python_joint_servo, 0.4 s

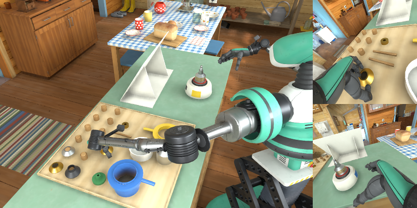R joints 67 37 -39 84 -84 63 -161, 611 -73 139, -27 71 -65, 92 39 4, 96, tips 15 -12 123, 21 106 124, 4 106 125, -13 107 122, -28 104 102. L joints 78 107 -91 67 146 -50 -50, 336 707 9, 3 -20 -98, -99 -17 1, 35, tips 15 -12 110, 15 -81 111, 6 -43 74, -10 -40 66, -21 -39 60. Torso joints 167. Base. Camera -422 748 858, 73 -27 -63, -35 -94 0
right.servo_j([1.170, 0.653, -0.689, 1.464, -1.472, 1.098, -2.812])
right.gripper.move(0.096)
right.move_thumb(0.015, -0.012, 0.123)
right.move_index(0.021, 0.106, 0.124)
right.move_middle(0.004, 0.106, 0.125)
right.move_ring(-0.013, 0.107, 0.122)
right.move_little(-0.028, 0.104, 0.102)
left.servo_j([1.361, 1.873, -1.597, 1.166, 2.540, -0.870, -0.874])
left.gripper.move(0.035)
left.move_thumb(0.015, -0.012, 0.110)
left.move_index(0.015, -0.081, 0.111)
left.move_middle(0.006, -0.043, 0.074)
left.move_ring(-0.010, -0.040, 0.066)
left.move_little(-0.021, -0.039, 0.060)
torso.move(0.167)
base.move(0.000, 0.000, 0.000)

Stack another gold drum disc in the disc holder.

right.servo_j([1.172, 0.651, -0.690, 1.463, -1.473, 1.099, -2.810])
left.servo_j([1.363, 1.868, -1.609, 1.159, 2.548, -0.867, -0.883])
left.gripper.move(0.016)
left.move_thumb(0.016, -0.022, 0.107)
left.move_index(0.017, -0.072, 0.107)
left.move_middle(0.006, -0.043, 0.072)
left.move_ring(-0.010, -0.040, 0.064)
left.move_little(-0.021, -0.039, 0.058)
